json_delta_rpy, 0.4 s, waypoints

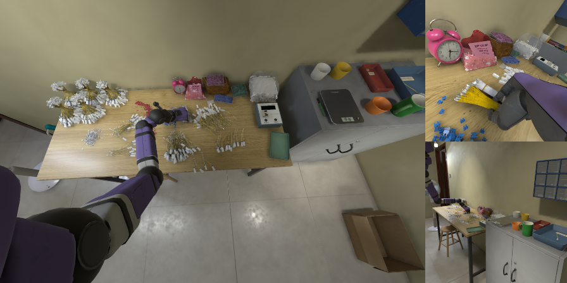R 45 550 30, -9 27 -96, 91 42 3, 0, tips 15 32 122, 16 64 122, 7 32 71, -8 28 66, -17 31 57. Base. Camera 204 56 813, 3 36 -93, 100 -8 0

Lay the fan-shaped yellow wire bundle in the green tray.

{"arm": {"position": {"x": 1.1, "y": -9.5, "z": 45.7}, "rotation": {"roll": 1.0, "pitch": -0.6, "yaw": -0.1}, "grip": 0.00, "thumb": {"thumb_x": 2.0, "thumb_y": 12.1, "thumb_z": -4.1}, "index": {"index_x": 1.9, "index_y": -12.0, "index_z": -3.0}, "middle": {"middle_x": 0.0, "middle_y": 0.5, "middle_z": -1.2}, "ring": {"ring_x": -0.1, "ring_y": 0.1, "ring_z": -2.3}, "little": {"little_x": 0.4, "little_y": 0.0, "little_z": 0.4}}, "base": {"forward": 0.2, "left": 0.0, "turn_left": 0.0}}
